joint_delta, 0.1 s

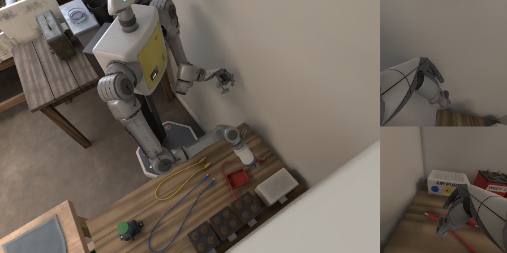R joints 23 23 -47 92 -12 -76 117, 667 -165 892, 37 27 -89, 63 -78 2, 13, tips 16 30 122, 18 72 123, 7 47 80, -11 43 71. L joints 12 1 -59 130 -58 -112 118, 465 56 1145, 77 -28 -57, -34 -94 0, 13, tips 16 -30 122, 18 -71 123, 7 -47 80, -11 -43 71. Torso joints 882. Base. Camera 580 -657 2023, -23 45 -86, 94 32 -9

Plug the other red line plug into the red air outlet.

R529477498466535443468500t500500500i500500500m500500500r500500501 L500500499500500500500499t500500500i500501500m500500500r500500500 B500500500
